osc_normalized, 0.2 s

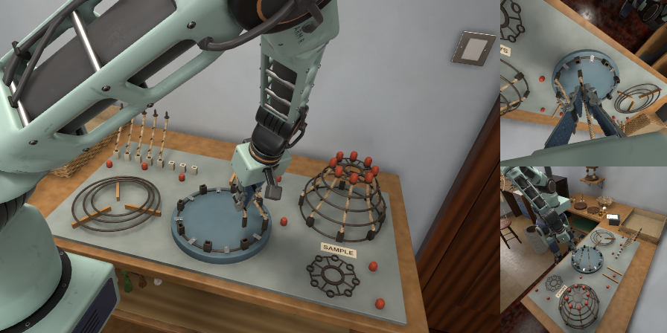R 427 -204 168, 25 24 -94, -70 72 0, 7. Base. Camera -164 -320 686, 81 15 -57, 23 -97 8

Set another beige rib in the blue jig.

[-0.013, -0.034, -0.060, 0.003, -0.001, 0.011, 1.00, 0.000, 0.000, 0.000]
